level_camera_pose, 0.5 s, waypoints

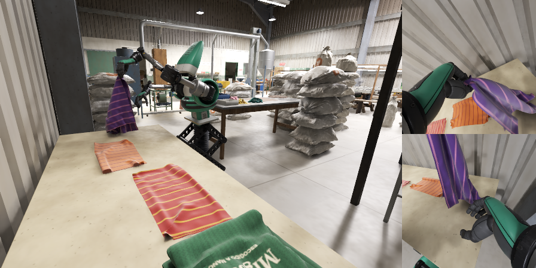R -481 255 1650, 37 78 -51, -81 0 -59, 46, tips 15 17 125, 21 77 125, 4 77 125, -12 77 122, -28 79 110. L -545 19 1402, -23 96 -18, 74 29 60, 0, tips 12 -46 123, 22 -51 126, 4 -52 125, -12 -47 122, -27 -49 110. Base. Camera 1268, 0 29 96, 100 -1 0
R380564662537578449419500441046t500500500i500500500m500500500r500500500l500500500 L364505601477596482574529560000t500500500i500500500m500500500r500500500l500500500 B500500500

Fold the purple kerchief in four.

R380564662538575445418500443046t500499500 L374490603478596482575529560000t508466480i497522488m501511494r500499500
